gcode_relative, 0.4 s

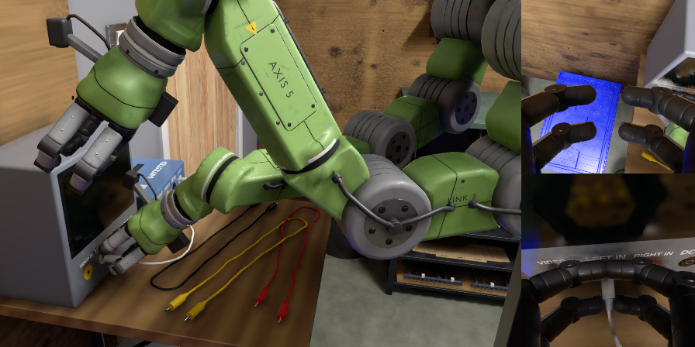R 652 156 910, 78 -6 -62, -8 -100 0, 0, tips 18 -6 130, 18 4 130, -18 11 131, -18 -11 131. L 576 338 1135, 60 8 -80, 14 -99 1, 19, tips 18 18 131, 18 -18 131, -18 -18 131, -18 18 131. Base. Camera 288 749 1324, 18 -91 -38, -98 -20 1

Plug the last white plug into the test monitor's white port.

T1 G91 G1 X8.3 Y-0.4 Z0.1
T2 G91 G1 X-0.3 Y-0.1 Z0.2 A0.0 B0.0 C0.0 S19.5
